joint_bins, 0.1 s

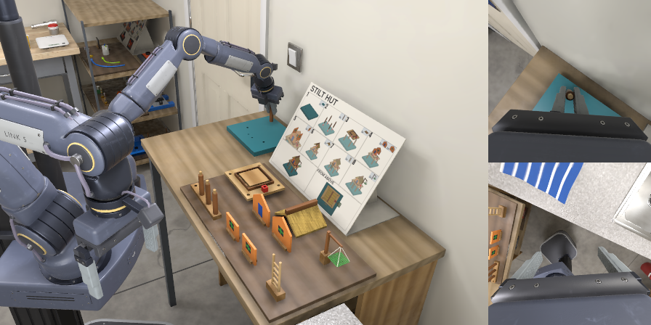R joints 23 -12 2 96 -18 88 9, 290 -402 303, 0 0 -100, -50 -87 0, 110. L joints 33 43 -10 60 -24 43 33, 523 657 69, 20 36 -91, 87 -48 0, 14. Torso joints 574. Base. Camera 511 -907 827, -5 84 -54, 100 6 0

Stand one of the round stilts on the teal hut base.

128 128 128 128 128 128 128 255 128 128 128 128 128 128 128 1 128 128 128 128
